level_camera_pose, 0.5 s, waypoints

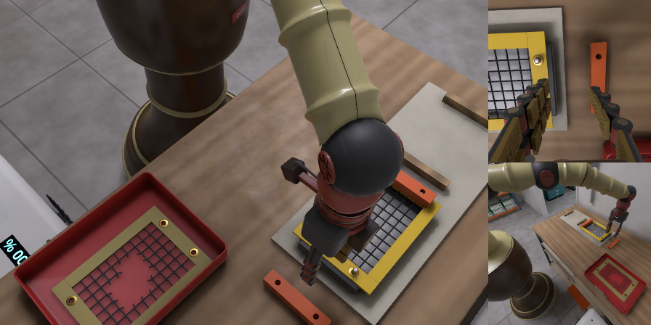R 121 682 279, 0 100 0, -69 0 -73, 50. Base. Camera 1580, 0 83 56, 100 0 0
R530670320500600500431500427050 B500500500

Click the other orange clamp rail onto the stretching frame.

R522678311500600500431500427050
